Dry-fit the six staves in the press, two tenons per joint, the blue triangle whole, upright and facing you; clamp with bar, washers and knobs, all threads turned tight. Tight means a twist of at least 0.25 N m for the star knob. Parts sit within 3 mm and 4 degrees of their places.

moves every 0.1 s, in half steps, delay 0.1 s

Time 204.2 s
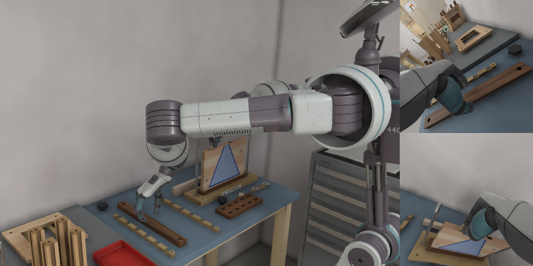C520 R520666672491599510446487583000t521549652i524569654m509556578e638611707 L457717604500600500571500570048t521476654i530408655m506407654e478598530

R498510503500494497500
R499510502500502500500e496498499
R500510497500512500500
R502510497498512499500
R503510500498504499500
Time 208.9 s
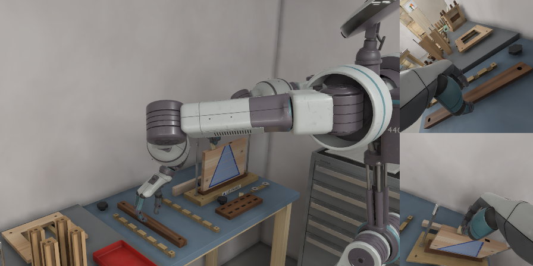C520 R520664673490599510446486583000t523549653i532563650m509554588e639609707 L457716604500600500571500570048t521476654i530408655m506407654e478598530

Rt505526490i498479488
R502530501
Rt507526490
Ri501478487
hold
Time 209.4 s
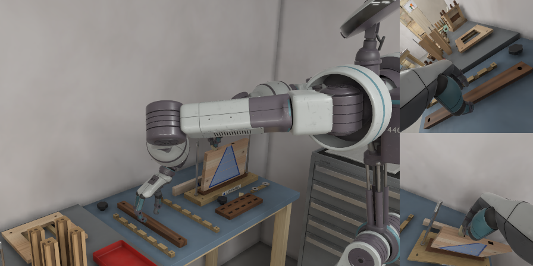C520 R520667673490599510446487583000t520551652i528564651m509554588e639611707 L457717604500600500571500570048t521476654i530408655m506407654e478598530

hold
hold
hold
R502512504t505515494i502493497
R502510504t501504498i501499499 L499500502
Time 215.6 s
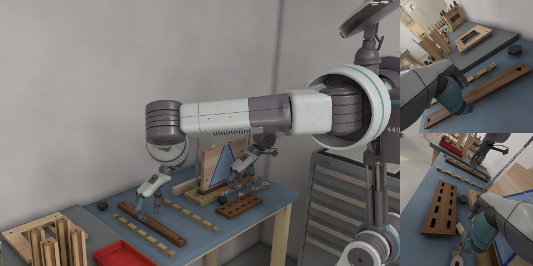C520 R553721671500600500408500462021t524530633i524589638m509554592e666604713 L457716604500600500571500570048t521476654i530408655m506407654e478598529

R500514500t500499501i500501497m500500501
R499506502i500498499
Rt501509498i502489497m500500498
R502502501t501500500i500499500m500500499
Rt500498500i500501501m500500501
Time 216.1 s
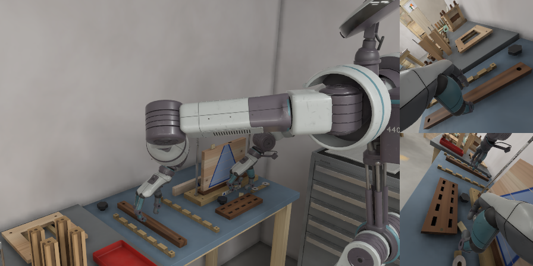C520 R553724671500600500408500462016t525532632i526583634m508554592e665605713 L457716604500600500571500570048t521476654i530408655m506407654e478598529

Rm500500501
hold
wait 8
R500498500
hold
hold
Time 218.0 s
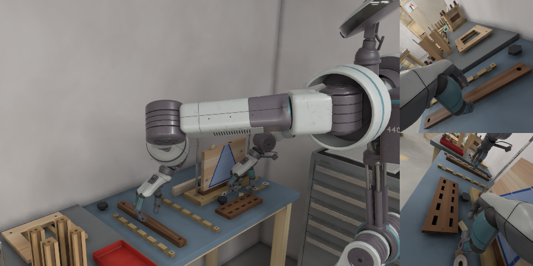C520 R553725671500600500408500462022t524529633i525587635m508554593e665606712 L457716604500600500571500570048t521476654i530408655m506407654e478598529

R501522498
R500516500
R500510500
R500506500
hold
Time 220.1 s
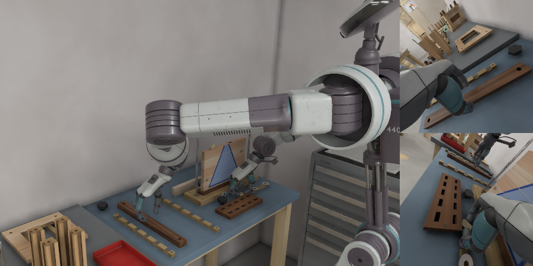C520 R553730671500600500408500462008t524536633i527575635m508554592e664609712 L457716604500600500571500570048t521476654i530408655m506407654e478598529

Rt500504499m500500496
Ri501496499m500500496
Rt501505499i501495499m500500496
Rt501506498i501495498m500500496
R500500500t501507498i501494498
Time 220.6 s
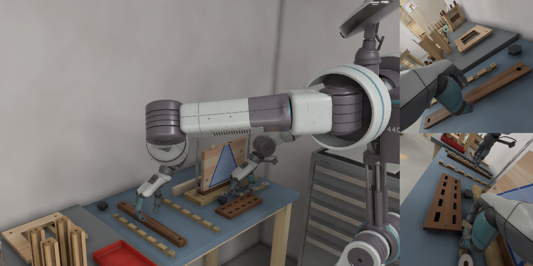C520 R553730671500600500408500462007t524537633i527574635m509554585e664609712 L457716604500600500571500570048t521476654i530408655m506407654e478598529

R499496502t501508497i501493497m500501498
R498490503m500501498
R498486503t501509497
R499480502
R502474501t501509496i502492496m500500498
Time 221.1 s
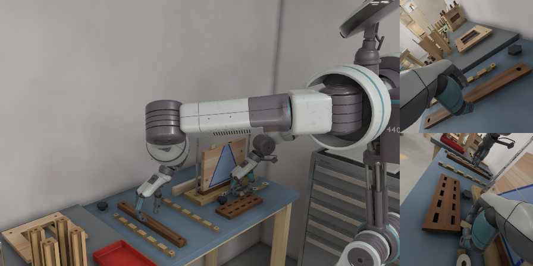C520 R553728671500600500408500462007t524537633i527574635m509556581e664608712 L457716604500600500571500570048t521476654i530408655m506407654e478598529

R507470500500498500500
R517472500500496500500e514472505
R534480501500492500500
R550490500500490500500
R566498499498488499500
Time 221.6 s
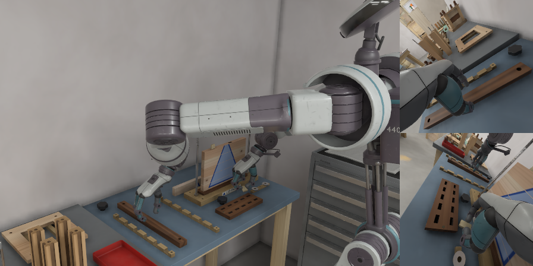C520 R556721672500600500409500459006t525538633i528574636m509556579e668602713 L457716604500600500571500570048t521476654i530408655m506407654e478598529

R570500500498488499500
R569500502500486500500e565502496
R570502500500486500500e572512491
R567504500498488499500
R556504502500490500500
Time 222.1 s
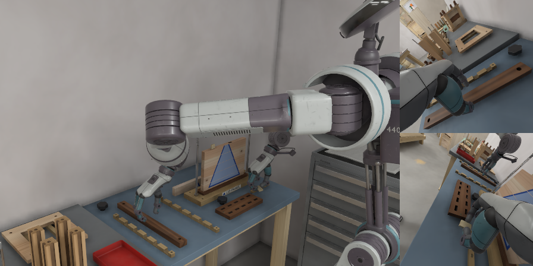C520 R574721672500600500414500449006t525538633i528574636m509555579e684601713 L457717604500600500571500570048t521476654i530408655m506407654e478598529

R540520500498492499500
R523532500498494499500
R509534502
R503532500
R500522500
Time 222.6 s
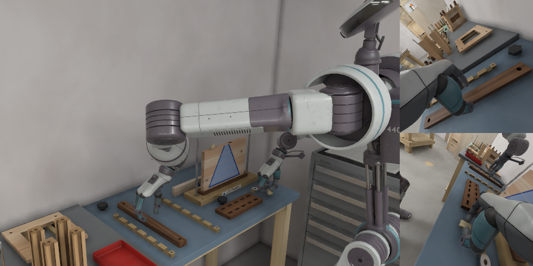C520 R584726672500600500418500443006t525538633i528574636m509555579e691603711 L457716604500600500571500570048t521476654i530408655m506407654e478598529

R500512500
R500506500
hold
hold
hold
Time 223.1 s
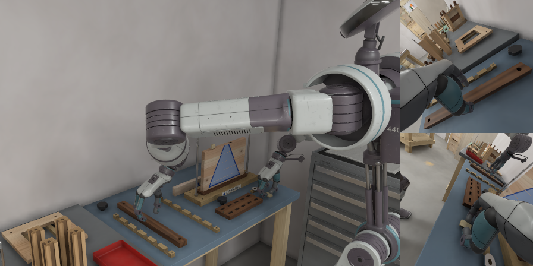C520 R584729672500600499418500443006t525538633i528574635m509555579e690605711 L457716604500600500571500570048t521476654i530408655m506407654e478598529

Rt500506498i500493497
Rt500502499i500498499
Rt500499500i500501500
hold
Rt500499500i500502500
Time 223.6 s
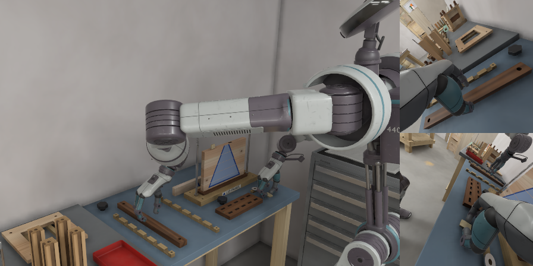C520 R584729672500600499418500443008t525537633i527574635m509555579e690605711 L457716604500600500571500570048t521476654i530408655m506407654e478598529

Rt500499500
Rt500496500i500503500
Rt500493500i499508500m500499504
Rt500495500i499508500m500499508
Rt500499500i499506500m500498509
Ri499502500m500500508
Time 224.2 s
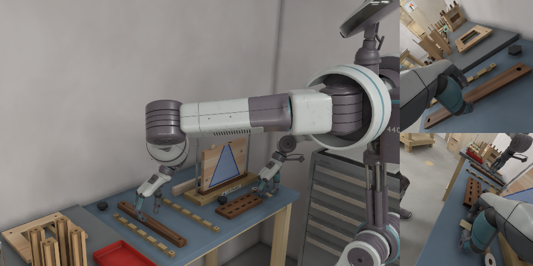C520 R584730672500600500418500443017t524530633i527582635m509554583e690605711 L457716604500600500571500570048t521476654i530408655m506407654e478598529

Rm500500506
Rm500501504
R500496500
R500490500
R500480500e499482504
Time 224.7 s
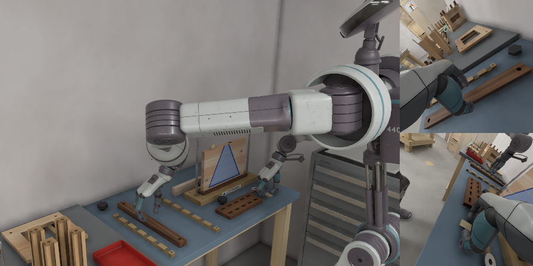C520 R584729672500600500418500443017t524532633i526584635m509554592e690605711 L457716604500600500571500570048t521476654i530408655m506407654e478598529

R500474500e502478504
R500474500e506484502
R501482498e507492500
R501492498e503496500
Re500498500
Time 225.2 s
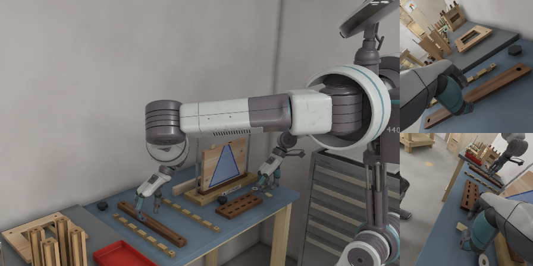C520 R584724672500600500418500443017t524532633i526584635m509554593e691601712 L457716604500600500571500570048t521476654i530408655m506407654e478598529

hold
hold
hold
hold
hold
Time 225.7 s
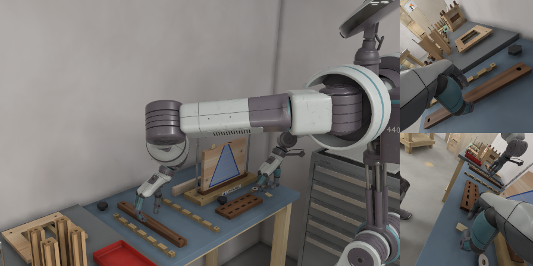C520 R584723672500600500418500443017t524532633i526584635m509554593e691601712 L457716604500600500571500570048t521476654i530408655m506407654e478598529

R500500500
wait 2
R500500503497500498500
R499500504492500494500
R498500506484500488500
R498500506478500483500
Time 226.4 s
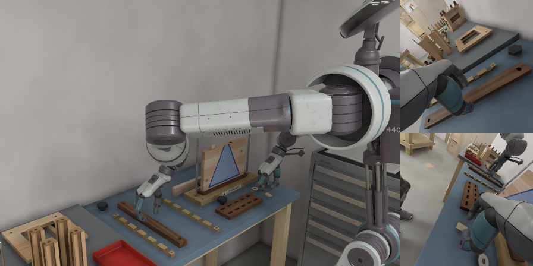C520 R584723672502600497418500443017t524532633i526584635m509554593e691602711 L457716604500600500571500570048t521476654i530408655m506407654e478598529

R497500508473502482500
R497498508475502484500
R498500506480500487500
R499500504487500490500
hold
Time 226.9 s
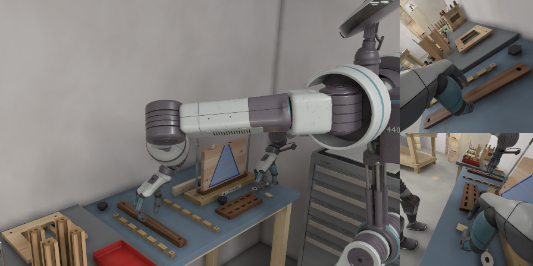C520 R584723673516596477417500444017t524532633i526584635m509554593e687608711 L457716604500600500571500570048t521476654i530408655m506407654e478598529

R500500500498500499500
hold
hold
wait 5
R500506497
R500510497
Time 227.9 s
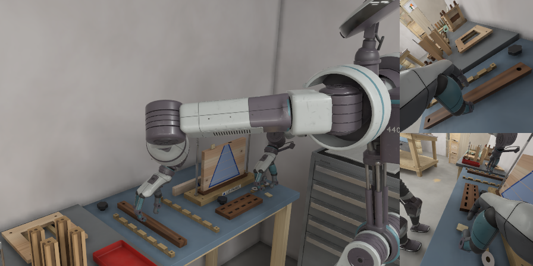C520 R584723673518595474417500444017t524532633i526584635m509554593e686609711 L457716604500600500571500570048t521476654i530408655m506407654e478598529

R501516496e492502501
R501522498502502501500
R501526498
R500524500
R500516500
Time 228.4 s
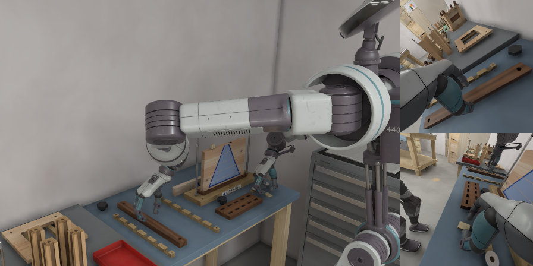C520 R584728672517595475417500444017t524532633i526584635m509554593e685610711 L457716604500600500571500570048t521476654i530408655m506407654e478598529

R500512500
hold
hold
Rt499501500i500499500
Rt499505500i500495500
hold
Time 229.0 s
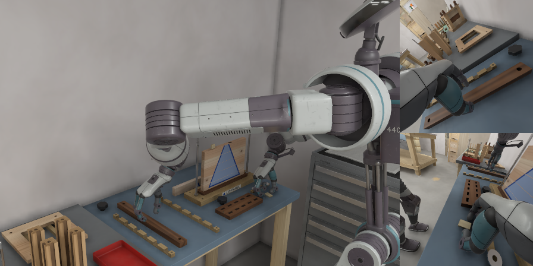C520 R584730672517595475417500445017t525532633i526584635m509554593e684612710 L457716604500600500571500570048t521476654i530408655m506407654e478598529

Ri501495500
Ri501495500
Ri501495500
Rt500502501i500495501
Rt500503501i500495501
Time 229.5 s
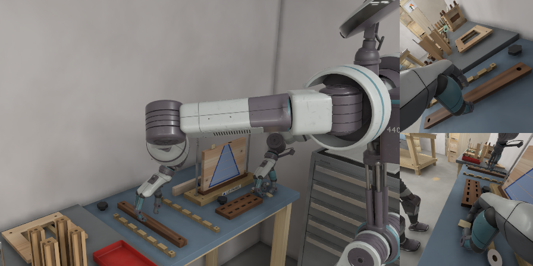C520 R584730672517595475417500445008t524536633i527576635m509554593e684612710 L457716604500600500571500570048t521476654i530408655m506407654e478598529

Rt500501500i500499499
Rt500502499i500498498m500500498
Rt500505498i501496497m500500497
R500500500m500500496
R500496500i501496499m500500497
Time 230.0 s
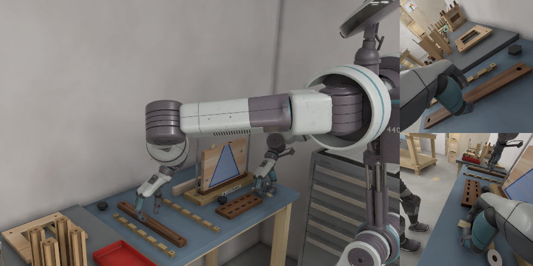C520 R584730672517595475417500445006t524537633i527574635m509555591e684612710 L457716604500600500571500570048t521476654i530408655m506407654e478598529

R500490500i501495499m500500497
R501482498m500500497
R500472500t501505498m500500496
R500462500m500500496e506474505
R494450495m500500496
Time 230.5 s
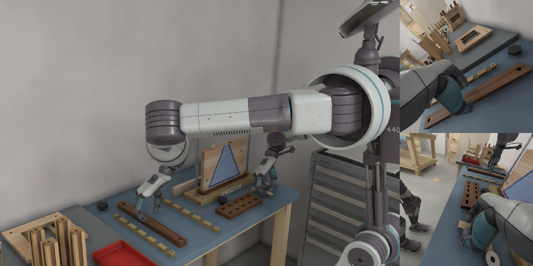C520 R584726672517595475417500445006t524538633i527573636m509555586e686610711 L457716604500600500571500570048t521476654i530408655m506407654e478598529

R486444485502498501500m500500496
R467446468505496504500t501506498i501495497
R448452449506494505500m500501497e459472512
R432456434508492506500e433470512
R425460426511490506500i500496498e420470510
